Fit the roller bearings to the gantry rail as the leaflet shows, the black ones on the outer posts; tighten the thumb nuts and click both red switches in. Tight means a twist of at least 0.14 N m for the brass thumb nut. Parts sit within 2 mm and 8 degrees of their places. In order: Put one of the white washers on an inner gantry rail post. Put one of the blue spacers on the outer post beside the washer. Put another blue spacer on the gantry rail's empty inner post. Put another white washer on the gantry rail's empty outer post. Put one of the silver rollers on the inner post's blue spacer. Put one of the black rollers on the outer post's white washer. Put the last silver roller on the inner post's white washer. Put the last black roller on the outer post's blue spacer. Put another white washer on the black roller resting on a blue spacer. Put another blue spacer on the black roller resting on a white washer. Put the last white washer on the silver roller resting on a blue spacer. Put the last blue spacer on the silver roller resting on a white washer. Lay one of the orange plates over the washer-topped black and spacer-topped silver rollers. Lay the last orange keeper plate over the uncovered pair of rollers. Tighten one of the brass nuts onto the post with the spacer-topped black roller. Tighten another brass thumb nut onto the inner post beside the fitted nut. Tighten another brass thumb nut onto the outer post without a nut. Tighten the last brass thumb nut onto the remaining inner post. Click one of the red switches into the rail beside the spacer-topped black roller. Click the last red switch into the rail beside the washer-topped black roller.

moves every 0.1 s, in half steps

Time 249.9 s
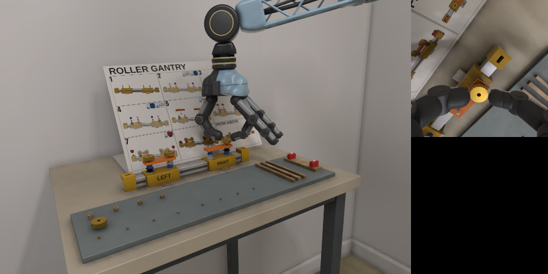C515 R510551435500600500592500460022t500476658i530625657m500521660r470625657e621461412

hold
R500500500500502500500t500501500m500499500
R500500500500506500500t500505500m500496500
R500498500500516500500m500495500
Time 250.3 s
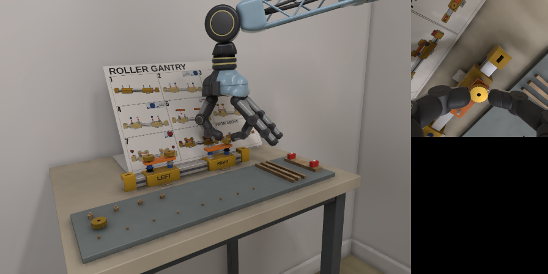C515 R510551435500600500591500459020t500477658i530625657m500520660r470625657e621460413

R500498500500526500500t500505500m500495500
R501500499499550499500t500500499m500498499e497500500
R500502497499572499500t500502497i500498502m500495497r500498502
R499502499500582500500t500503496i500494505m500494496r500493506e499492499
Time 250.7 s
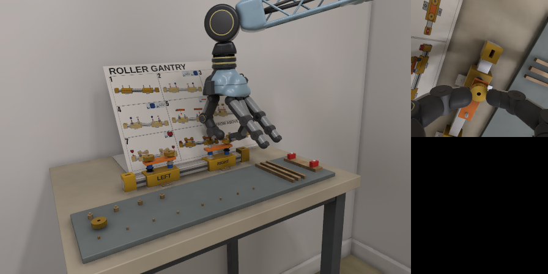C515 R510551435500600499571500430017t500478658i530624657m500519660r470625657e620459412

R499500499501584499500t500504497i500492507r500492507
R499500499500584500500t500505498i500492506m500492497r500492506e499490499
R499498499500582500500i500492506r500492506e497494500
R499498499500582500500i500492506r500492506
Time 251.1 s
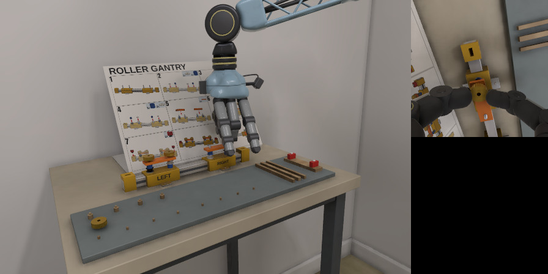C515 R510551435500600500518500402017t500478658i530614665m500518660r470614666e620457412

R499500499500584500500i500492505r500492505e493488498
R499500499500584500500i500492505m500492496r500493504
R499500499499584499500e494490497
R499500499499584499500i500494503r500494503
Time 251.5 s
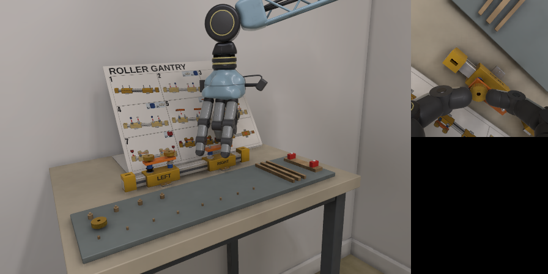C515 R510551434500600500457500410016t500478658i530606671m500518660r470605671e619454411

R499500499500584500500i500494503r500493504e496492498
R499500499500584500500
R499500499500584500500i500495502r500495502e492486497
R499500499500582500500e492486497
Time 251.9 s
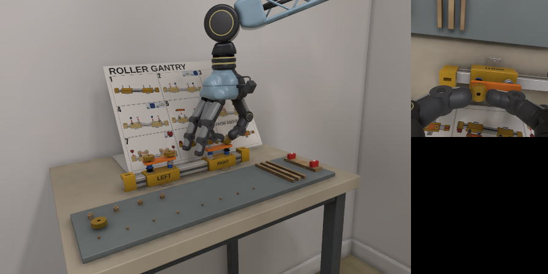C515 R510551434500600500412500452016t500478659i530599674m500518660r470598675e618451411

R499500499500582500500i500495502r500497501
R499500499500574500500e494490497
R499500499500544500500
hold
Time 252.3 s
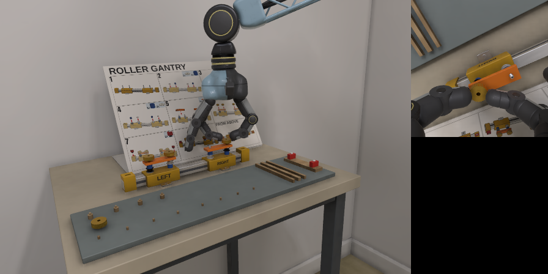C515 R510551435500600500400500499016t500478659i530595676m500518660r470596676e617449410

hold
R499500499500492500500m500493497r500499500
R499500499500482500500t500502499m500497499
R499500499500456500500t500499500m500501500r500501500
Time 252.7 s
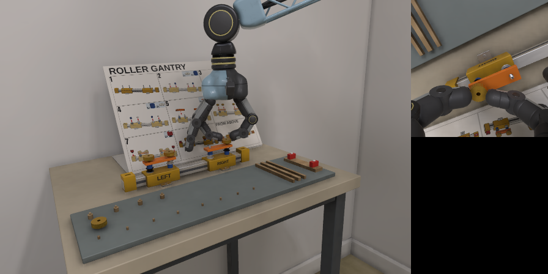C515 R510551435500600500400500494016t500478659i530595676m500518660r470595676e617449410

R500500497500430500500r500501500e504516504
R500500500500416500500t500499500
R501502501500412500500t500499500m500502500e507520504
R500500500500414500500t500498500m500503500
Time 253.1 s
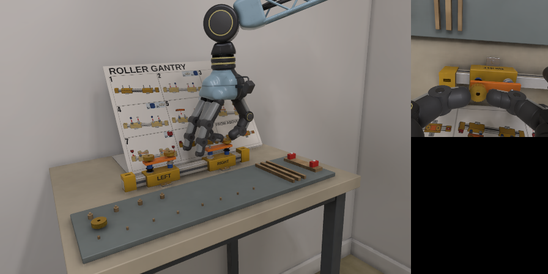C515 R510551434500600500415500448019t500477659i530595676m500519660r470596676e618452411

R501500499500416500500t500499500i500513494r500512494e508514503
R501500501500416500500i500514493r500513493
R501500501499418501500i500517490r500516490e507518504
R501498501499418501500i500514490r500515490
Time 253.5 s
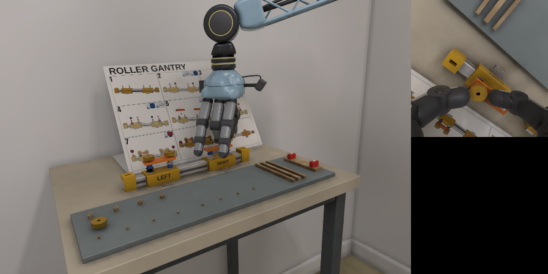C515 R510551434500600500468500405022t500476659i530609669m500521660r470609669e619455411

R503500500501418501500t500500499i500514490r500514490e507516504
R500500500501418501500i500510492r500509493
R500502500500418500500i500506495r500505496e504514502
R501500501500418500500i500503497
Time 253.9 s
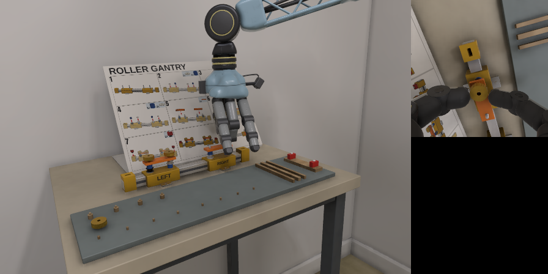C515 R510551435500600500521500402022t500476658i530622659m500521660r470622659e620458412

R500500500500418500500r500502498e504514502
R500498500501418501500
R500500500500418500500i500501499e506508500
R501500501500418500500r500503497
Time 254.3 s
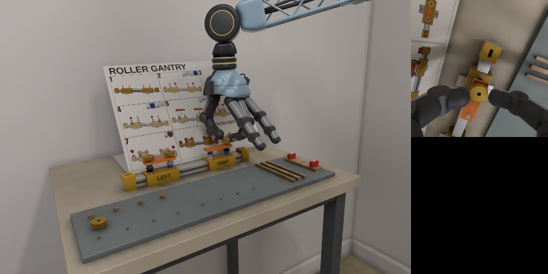C515 R510551435500600500578500438022t500476658i530624657m500521660r470622659e620460412

R500500500500442500500e501512501
R500500500500474500500
hold
hold
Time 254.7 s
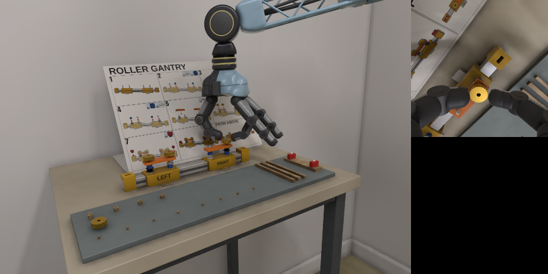C515 R511551435500600500592499461022t500476658i530625657m500521660r470622659e621461413

R499498499500504500500t500501500m500499500r500503497
R500498500500508500500t500504500m500496500
R500500500500516500500t500505500m500495500
R500500500500526500500m500495500r500503497
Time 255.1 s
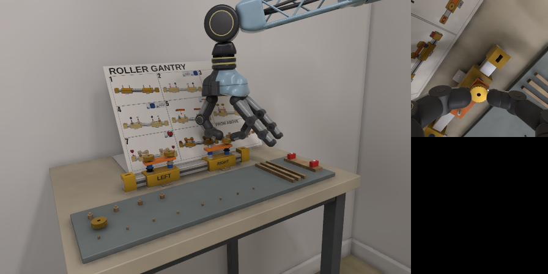C515 R510551435500600500590499457018t500478658i530625657m500519660r470622660e620461413

R499500499500550500500t500499500m500499500
R500500497500572500500t500501499i500498502m500496498r500502498e500494500
R500500497500582500500t500502498i500495505m500494496r500499500
R499502499500584500500i500493506r500498502e499492499
